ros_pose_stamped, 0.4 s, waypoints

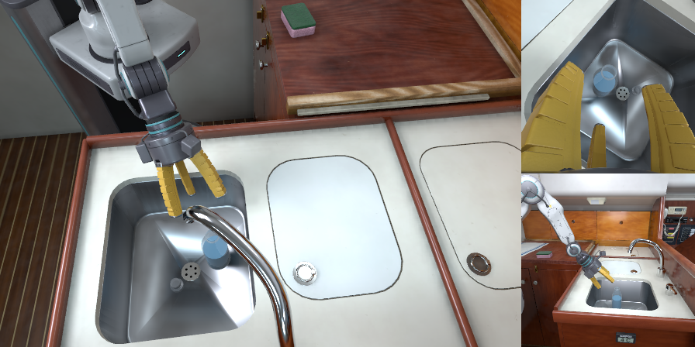R 533 -207 907, 59 -26 -77, 0 -95 32, 77. Camera 825 -386 1526, -32 42 -85, 78 62 1
pose: {position: {x: 0.5327, y: -0.2072, z: 0.9066}, orientation: {x: 0.939, y: 0.048, z: 0.305, w: 0.153}}
gripper: {position: 0.0771}

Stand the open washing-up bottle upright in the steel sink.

pose: {position: {x: 0.4973, y: -0.1916, z: 0.9821}, orientation: {x: 0.927, y: 0.048, z: 0.333, w: 0.168}}
gripper: {position: 0.0844}
